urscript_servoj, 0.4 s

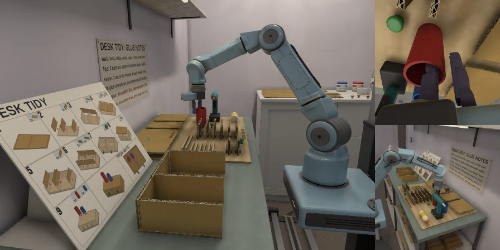R joints 43 32 30 88 -39 77 -150, 555 -208 947, 0 0 -100, 87 50 0, 15. Torso joints 404. Base. Camera 381 976 1205, 18 -95 -26, -98 -18 -3
servoj([0.7418, 0.5550, 0.5279, 1.5323, -0.6745, 1.3392, -2.6196])
rq_move(202)
set_torso([0.404])
set_base([0.000, 0.000, 0.0000])

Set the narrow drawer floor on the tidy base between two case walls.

servoj([0.7397, 0.5319, 0.5306, 1.4749, -0.6797, 1.4270, -2.6619])
